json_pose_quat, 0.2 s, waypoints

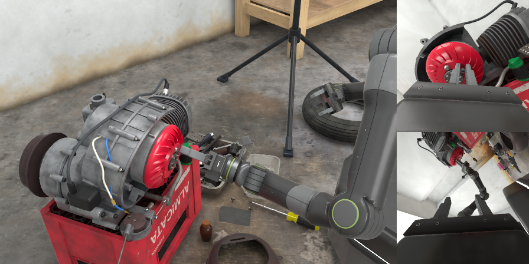R 457 -36 315, -21 95 23, -67 3 -74, 58. L 434 550 413, 85 49 20, 47 -55 -69, 12. Camera -333 1043 1117, 67 -47 -58, -60 -80 -4
{"right": {"position": [0.457, -0.036, 0.315], "rotation": [0.701, -0.602, 0.150, 0.352], "gripper": 0.058}, "left": {"position": [0.434, 0.550, 0.413], "rotation": [0.469, -0.628, 0.084, -0.615], "gripper": 0.012}}

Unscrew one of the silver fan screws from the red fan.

{"right": {"position": [0.456, -0.036, 0.315]}, "left": {"position": [0.435, 0.549, 0.410], "rotation": [0.576, -0.601, 0.205, -0.515], "gripper": 0.027}}
